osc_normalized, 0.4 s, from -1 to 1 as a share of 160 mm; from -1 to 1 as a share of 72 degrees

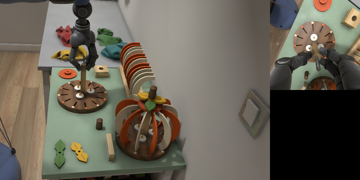R 636 -81 184, 4 3 -100, 89 45 4, 15, tips 0 -19 177, 15 20 179, -15 17 178. Base. Camera 580 -1170 830, 23 79 -57, 97 -19 13

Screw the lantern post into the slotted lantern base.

[0.007, -0.007, 0.002, -0.014, 0.003, 0.544, 0.64, 0.000, -0.031, 0.001, 0.000, 0.036, -0.004, 0.000, 0.042, 0.000, 0.000, 0.000, 0.000]
